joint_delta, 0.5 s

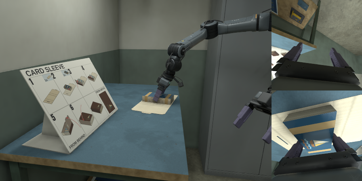R joints 82 50 -108 71 -55 -18 152, 608 -480 28, 30 -26 -92, 66 75 0, 94. L joints 15 15 -31 108 3 -79 30, 578 121 88, 64 -1 -77, 0 100 0, 94. Torso joints 457. Base. Camera 1091 523 359, -31 -91 -26, -95 32 0

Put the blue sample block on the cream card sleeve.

R491508480540524495506481 L500501499499501501501500 B500500500
